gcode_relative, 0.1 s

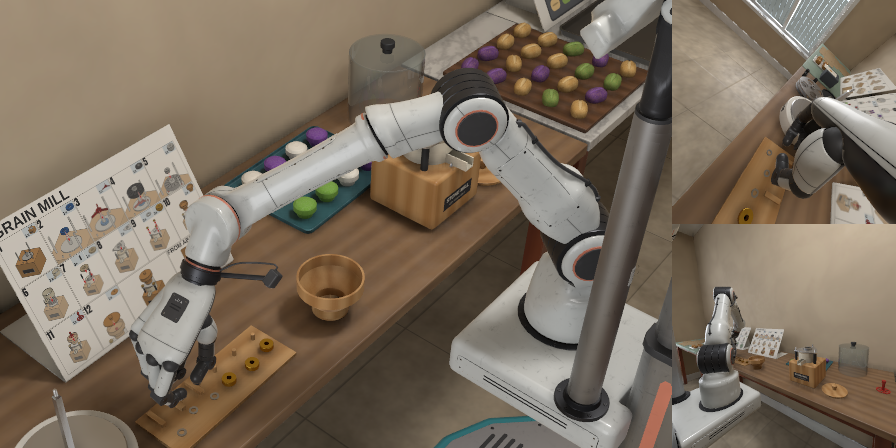R 422 582 92, 1 -1 -100, -11 99 -1, 6, tips 24 47 155, 25 87 157, 9 62 105, -14 57 94, -30 55 85. Base. Camera -419 1211 1275, 50 -59 -63, -76 -65 1

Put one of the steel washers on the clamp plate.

G91 G1 X-1.3 Y8.0 Z-8.6 A0.0 B0.0 C0.0 S5.6
